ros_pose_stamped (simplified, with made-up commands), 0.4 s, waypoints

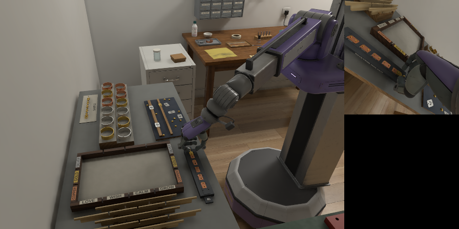R 653 369 21, 0 0 -100, 100 7 0, 6, tips 17 30 104, 18 65 105, 7 36 87, -9 31 79, -18 32 70. Base. Camera 824 1043 652, -12 -82 -56, -99 15 -1
pose: {position: {x: 0.6532, y: 0.3687, z: 0.0210}, orientation: {x: 0.680, y: 0.733, z: -0.001, w: 0.001}}
gripper: {position: 0.0056}
thumb: {thumb_x: 0.0174, thumb_y: 0.0301, thumb_z: 0.1038}
index: {index_x: 0.0179, index_y: 0.0654, index_z: 0.1052}
middle: {middle_x: 0.0067, middle_y: 0.0361, middle_z: 0.0867}
ring: {ring_x: -0.0088, ring_y: 0.0314, ring_z: 0.0786}
little: {little_x: -0.0181, little_y: 0.0319, little_z: 0.0703}
base: {forward: 0.0000, left: 0.0000, turn_left: 0.000}

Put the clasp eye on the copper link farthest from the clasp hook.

pose: {position: {x: 0.6583, y: 0.3432, z: 0.0348}, orientation: {x: 0.680, y: 0.733, z: -0.002, w: 0.001}}
gripper: {position: 0.0065}
thumb: {thumb_x: 0.0174, thumb_y: 0.0295, thumb_z: 0.1038}
index: {index_x: 0.0179, index_y: 0.0664, index_z: 0.1051}
middle: {middle_x: 0.0067, middle_y: 0.0364, middle_z: 0.0862}
ring: {ring_x: -0.0090, ring_y: 0.0312, ring_z: 0.0775}
little: {little_x: -0.0175, little_y: 0.0325, little_z: 0.0705}
base: {forward: 0.0001, left: -0.0001, turn_left: 0.000}
